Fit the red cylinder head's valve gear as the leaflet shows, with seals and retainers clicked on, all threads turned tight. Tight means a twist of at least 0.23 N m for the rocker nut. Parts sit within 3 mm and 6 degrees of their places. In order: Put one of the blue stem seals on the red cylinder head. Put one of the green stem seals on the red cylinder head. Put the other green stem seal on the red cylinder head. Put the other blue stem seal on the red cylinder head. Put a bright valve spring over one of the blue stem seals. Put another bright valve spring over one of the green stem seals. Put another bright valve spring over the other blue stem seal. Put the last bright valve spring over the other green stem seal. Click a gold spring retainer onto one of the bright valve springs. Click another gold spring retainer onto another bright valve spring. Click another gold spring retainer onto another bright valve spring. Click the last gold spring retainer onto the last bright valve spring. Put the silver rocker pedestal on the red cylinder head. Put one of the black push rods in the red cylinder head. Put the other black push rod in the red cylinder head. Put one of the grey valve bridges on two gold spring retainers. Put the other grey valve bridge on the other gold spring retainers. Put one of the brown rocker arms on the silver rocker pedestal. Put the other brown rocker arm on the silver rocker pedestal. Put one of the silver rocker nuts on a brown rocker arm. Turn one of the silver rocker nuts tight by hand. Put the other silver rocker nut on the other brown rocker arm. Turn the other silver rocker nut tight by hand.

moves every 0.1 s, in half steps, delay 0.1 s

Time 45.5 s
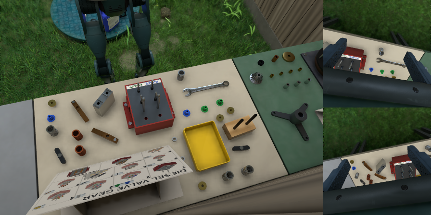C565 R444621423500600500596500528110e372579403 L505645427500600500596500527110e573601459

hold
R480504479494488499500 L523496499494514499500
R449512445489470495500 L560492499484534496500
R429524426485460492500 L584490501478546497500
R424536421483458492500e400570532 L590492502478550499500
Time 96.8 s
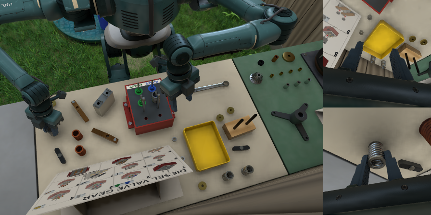C565 R407716322491597476594500467028e361635384 L526669331516597480578500562052e585618371

R506414500500498500500 L575540424498508499500
R534406499501482498500 L572546425498508499500
R565424500502466501500 L572552427498508499500
R589442501502460501500 L570554427498508499500
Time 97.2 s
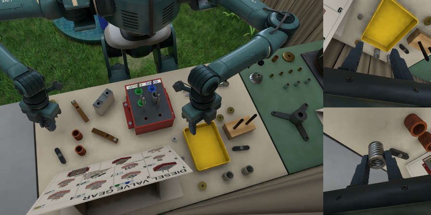C565 R414698322494597475598500478028e360635386 L543679313514597479583500556052e592626374

R603454505500462500500 L570556427500508500500
R607460513500462500500 L567558428500510500500
R606464517500464500500e533494418 L565560429498510499500
R604464522500464500500e543486417 L564562431498508499500e492520493
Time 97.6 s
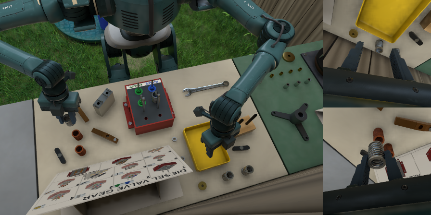C565 R433690324500597475600501503028e364635374 L556690299513597479586500552052e592631374

R604466529500464500500e550482417 L564564431498510499500e472532481
R602468534501464498500e559482420 L562566433498512499500
R601470538502464499500 L554562437498512501500
R600472542502464501500 L533538460
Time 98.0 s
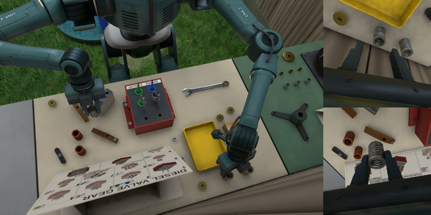C565 R456683331507597476596501529028e375631356 L570703285512597477589500545052e586639370

R601476547500462500500 L509514484498502499500
R599480552501462498500 L497500497
R597486554501462498500
R595496547500462500500e601482447
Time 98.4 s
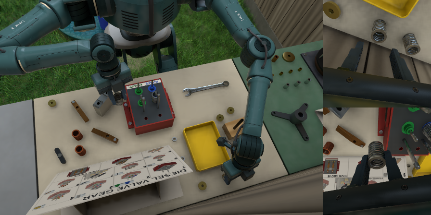C565 R477678342513597479584501554028e393627340 L573707282511597477590500543052e581642368

R586504540500466500500
R559504526501476498500
R530504513501488498500
hold
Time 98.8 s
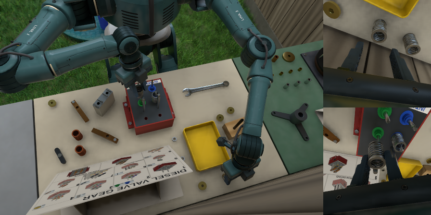C565 R492678349517597482571501571028e412625331 L573707281511596476590500543052e582642368

R502500501
R500498500500500500500
hold
R500502500
R502516499
R504532499
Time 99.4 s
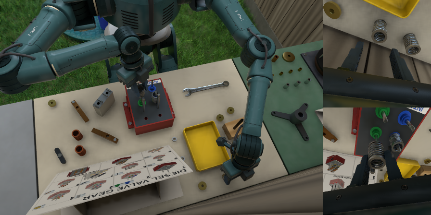C565 R493678350517597482570501571028e413625330 L572706281511596476590500543052e582642368

R504546501
R502554501
R500550500
R500538500
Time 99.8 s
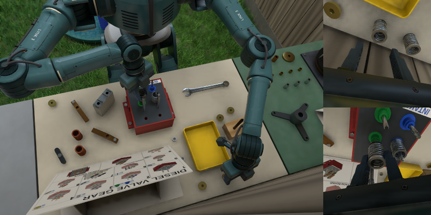C565 R494688350517597482570501571028e414630329 L572706281511596476590500543052e582642368

R499530502
R499526502
R500516500
hold
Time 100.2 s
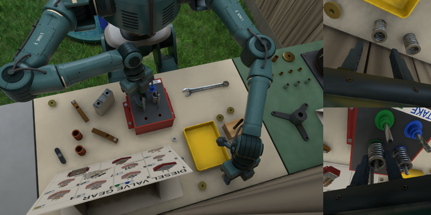C565 R494695350517597482570501571028e415635329 L572706281511596476590500543052e582642368

hold
R500502500500500500510
hold
hold
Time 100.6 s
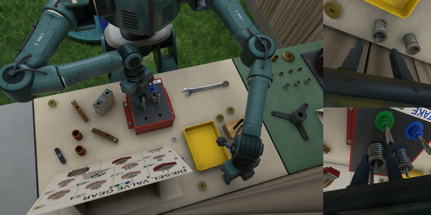C565 R494695350517597482570501571033e415635329 L572706281511596476590500543052e581642368

hold
R500492500 L499504502500498500500
R501452498 L497520510502482501500
R497410495 L493538517502466501500
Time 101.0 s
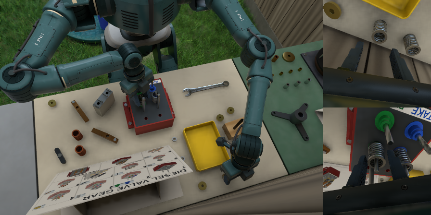C565 R494694350517597482570501571038e415635329 L572707282512597477589500545052e582642368

R480396482501506502500 L494548513500472500500
R460408465501510502513e447446524 L496546505500490500466
R436438448502512501500 L500528500
R418466438502514501500
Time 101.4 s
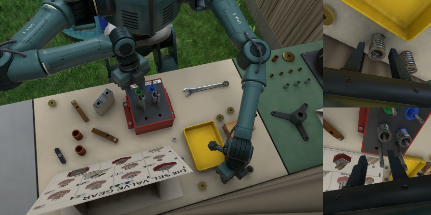C565 R488674344516597481573501568044e409624332 L571716284515597479581500558042e580646367

R405492441504516501500 L500500500
R398510449503514503500
R395524461501514502500
R394532471501514502500 L500492500
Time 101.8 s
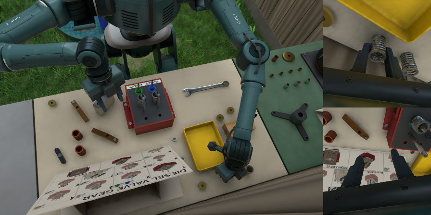C565 R467673332513598482580500560051e387627344 L571717284515597479582500558029e579647367

R392538483501516502500 L500454500
R393544494502516501500 L499414504
R396548507502514501500 L486406527500498500500
R399550516501514502500 L471424554500496500500
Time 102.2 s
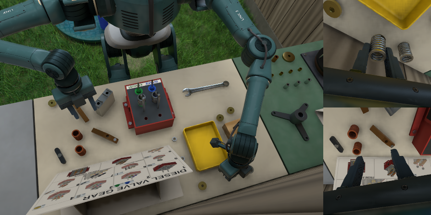C565 R445681329511598482586500551051e370632363 L571705285515597479582500558029e582642368

R402552527501514502500 L461444574500494500500
R406554537502514501500 L452458584502494501500
R409554546502512501500 L444466590502496501500
R415554554501512502500 L442468589502496501500
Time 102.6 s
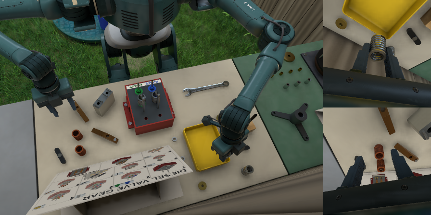C565 R424693335508598482591500542051e360634388 L562694301516597479579500561029e593634375

R419554562501514502500e496500620 L439470586502494501500
R424552567502514501500e506500621 L437472586
R431550571502516501500e514488615 L433472585502496501500
R439546574502516501500e522476602 L431474584502496501500
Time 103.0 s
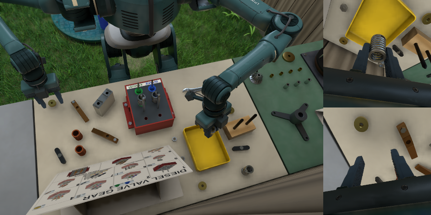C565 R406704348506598483595500533051e359633414 L549687319516597480578500563029e598629379

R463528547502510501500e517488563 L430478581502496501500
R487510517e507498519 L426476580502496501500
L425478578500496500500
L423478577500496500500
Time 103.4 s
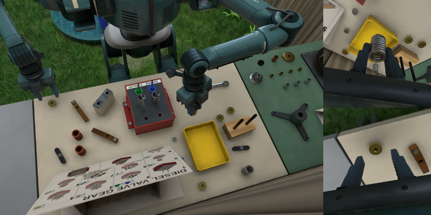C565 R400710356505598483596500527051e362630428 L535681336517597480575500566029e596626377

L421482577502496501500
L420484574502494501500
L416486571
L417490569499496502500
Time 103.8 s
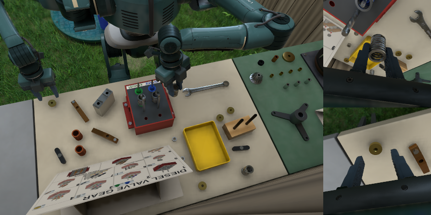C565 R400710356504599483596500527051e362630428 L518678352518597481573500568029e586622370

L422502560499494502500
L433514551502494501500
L455516533
L476508516
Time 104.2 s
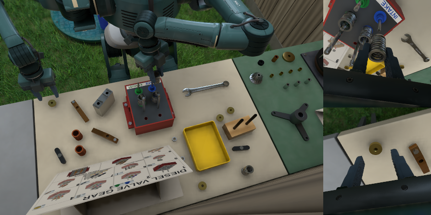C565 R400710356504599483596500527051e362630428 L503678365518597482571500571029e569621363

L492502506
L498500501
hold
hold
L500518500
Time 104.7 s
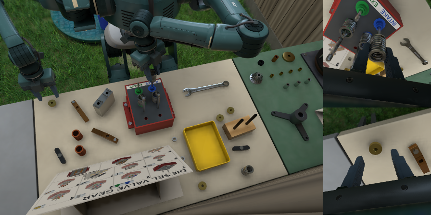C565 R400710356504599483596500527051e362630427 L501679366517597482570500571029e566622362

L499536498
L498550499
L498554499
L500550500
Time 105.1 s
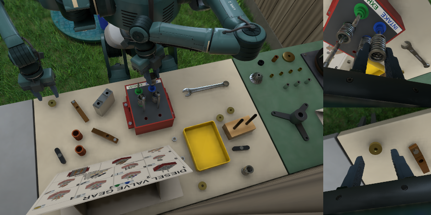C565 R400710356504599483596500527051e362630428 L501686366518597482570500571029e565625361

L500540500
L500530500
L500526500
L500516500
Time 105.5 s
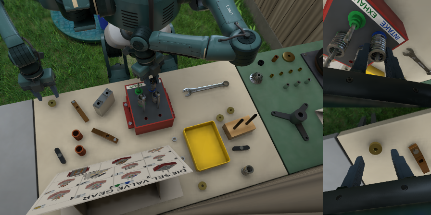C565 R400710356504599483596500527051e362630428 L501695366517597482571500571029e564630361

hold
hold
L500504500500500500510
hold
hold
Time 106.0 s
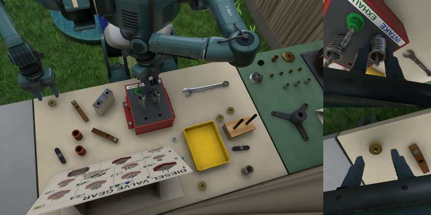C565 R400710356504599483596500527051e362630428 L501697366518597482571500571036e564631361

hold
L502476501
L500432500
L515410492
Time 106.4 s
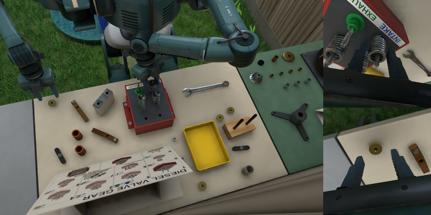C565 R400710356504599483596500527051e362630428 L501693366518597482571500571039e565628361

L541416481
L568440468500500500513
L584466456
L593488448
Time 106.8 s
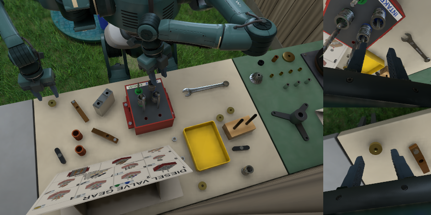C565 R400710356504599483596500527051e362630428 L511678361517597482571501571048e579621367

L594500444
L590508441
L589514439
L585520438
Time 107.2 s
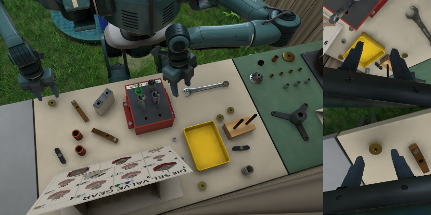C565 R400710356505599483596500527051e362630428 L528677350517597482571501571052e592623375

L584524435
L580528434
L578530433e524514524
L576534433e518514518
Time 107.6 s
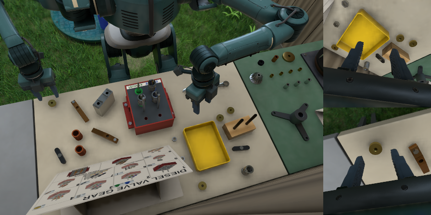C565 R400710356504599483596500527051e362630428 L546683336517597482571500571052e602627383

L573536430e510518509
L571540429e502520501
L568542426e494518492
L566542426
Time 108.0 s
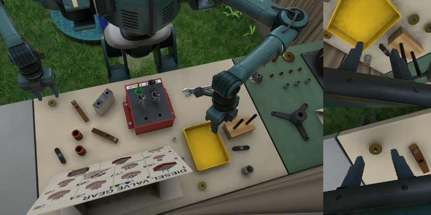C565 R400710356504599483596500527051e362630427 L562690321518597482571500571052e604631385

L564542425
L564542425498498499500
L564540425
L563536427498500499500
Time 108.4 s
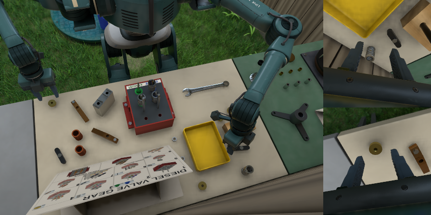C565 R400710356504599483596500527051e362630427 L576700306518597482570500571052e601636381

L562530433
L549520448
L528510469
L508502486
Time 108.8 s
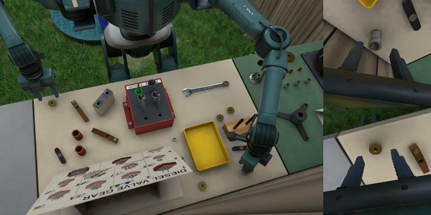C565 R400710356504599483596500527051e362630427 L590706291518597482570500571052e592641374

L500500494
hold
hold
hold
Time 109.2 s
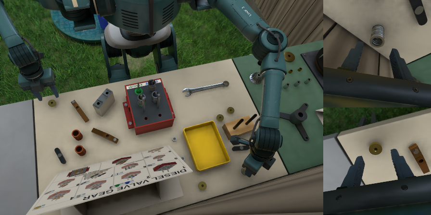C565 R400710356504599483596500527051e362630427 L591707290518597482570500571052e591641374

hold
L501520498
L501540496
L501550496
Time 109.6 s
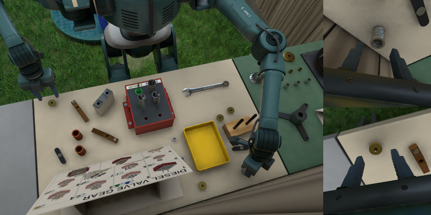C565 R400710356504599483596500527051e362630427 L590711290518597482570500571052e590643373

L502542499
L500526500
hold
hold
